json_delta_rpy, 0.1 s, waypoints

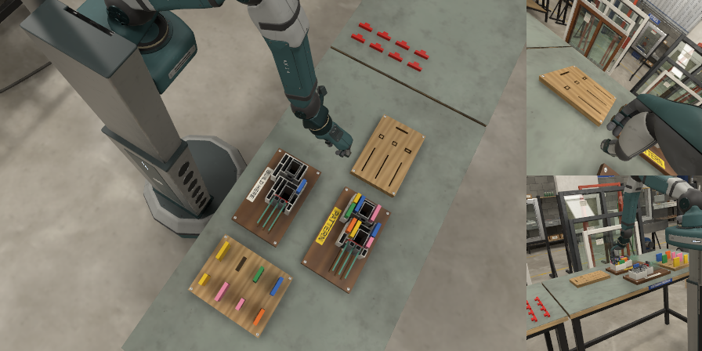R 170 -549 983, 12 0 -99, 0 -100 0, 17, tips 15 31 124, 21 63 125, 5 63 126. Base. Camera -329 -582 1960, 29 16 -94, 53 -85 2

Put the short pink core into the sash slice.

{"arm": {"position": {"x": -0.8, "y": 0.6, "z": 0.2}, "rotation": {"roll": -0.2, "pitch": 0.5, "yaw": 0.1}, "grip": 0.17, "thumb": {"thumb_x": 0.0, "thumb_y": 0.1, "thumb_z": 0.0}, "index": {"index_x": 0.0, "index_y": 0.4, "index_z": -0.1}, "middle": {"middle_x": 0.0, "middle_y": -0.9, "middle_z": 0.1}}, "base": {"forward": -75.4, "left": 0.0, "turn_left": 0.0}}
